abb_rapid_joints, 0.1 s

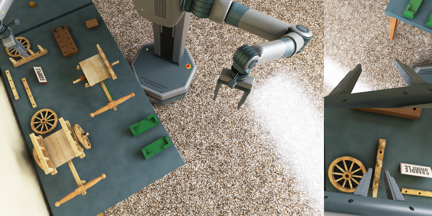R joints 92 72 -95 82 -89 87 45, 572 -613 68, 0 0 -100, 58 81 0, 36. L joints 114 91 -90 128 90 -100 36, 430 519 220, 28 11 -95, 2 -99 -11, 100. Torso joints 623. Base. Camera 853 395 1136, -28 -14 -95, -43 90 0
T_ROB_R: MoveAbsJ [92.4,72.1,-95.2,81.7,-88.8,87.0,45.2], vmax, fine, tool0;
T_ROB_R: g_MoveTo 35.8;
T_ROB_L: MoveAbsJ [114.3,90.7,-90.2,128.1,89.6,-100.1,36.0], vmax, fine, tool0;
T_ROB_L: g_MoveTo 100.0;
Set_torso [622.8];
Set_base [0.0,0.0,0.0];

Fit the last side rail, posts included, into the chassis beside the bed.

T_ROB_R: MoveAbsJ [91.3,72.0,-95.4,81.6,-88.9,85.6,45.2], vmax, fine, tool0;
